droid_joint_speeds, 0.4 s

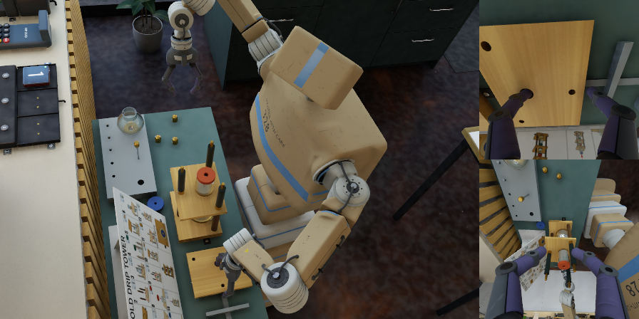R joints 145 52 -107 122 -71 44 -4, 315 -234 361, 4 34 -94, -99 11 0, 40, tips 0 -29 146, 0 28 146. L joints 87 38 -124 118 -54 -29 67, 324 258 -2, 17 -2 -98, 12 99 0, 90, tips 0 54 146, 0 -53 147. Torso joints 463. Base. Camera 614 665 1436, -29 -47 -83, -93 35 13

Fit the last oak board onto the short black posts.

[0.00, 0.00, 0.00, 0.00, 0.00, 0.00, 0.00, 0.68, 0.000, 0.000, 0.000, 0.000, 0.000, 0.000, -0.03, 0.00, -0.01, -0.03, 0.03, -0.02, -0.03, 0.28, 0.000, 0.000, 0.000, 0.000, 0.000, 0.000, 0.000, 0.000, 0.000, 0.000]
